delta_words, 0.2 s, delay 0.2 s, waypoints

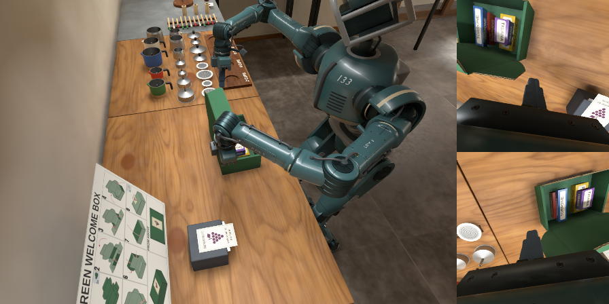R -45 708 1058, -5 97 -23, 25 -21 -94, 0. L -31 725 644, -7 96 27, 22 27 -94, 0. Base. Camera 1685, -2 73 68, 100 2 0

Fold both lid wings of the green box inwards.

R left 84 down 18 near 6 tipnear 2 ccw 1 tipright 6 open 1 L right 0 tipaway 0 open 1 B500500500
